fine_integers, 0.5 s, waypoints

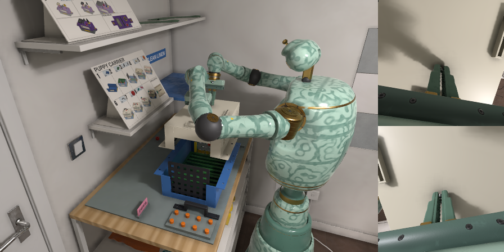R 463 62 1236, -6 25 -97, 97 26 0, 6. L 417 243 1240, 7 -25 -97, -97 -25 -1, 6. Base. Camera -159 1145 1728, 52 -73 -45, -82 -57 -1
46297,6208,123576,-17792,-23200,-2418,552,41700,24342,123953,23478,-18184,3192,551,0,0,0

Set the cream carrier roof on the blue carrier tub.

44361,13487,122541,-17774,-23198,-2328,29,39648,31668,122645,23542,-18062,3215,0,-1,0,0
